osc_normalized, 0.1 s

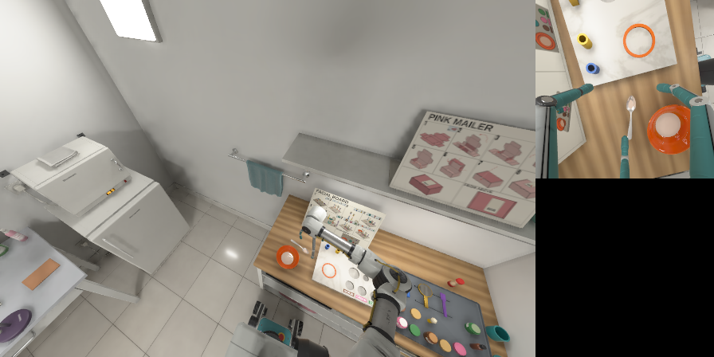R 544 -68 94, -7 -12 -99, -68 73 -4, 136, tips 0 -74 200, 64 38 200, -65 38 200. Base. Camera 56 24 1162, 62 25 -75, 36 -93 0

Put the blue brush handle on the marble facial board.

[-0.002, -0.134, -0.001, -0.011, -0.011, -0.229, -0.33, 0.000, 0.030, 0.000, -0.021, -0.009, 0.000, 0.021, -0.012, 0.000, 0.000, 0.000, 0.000]
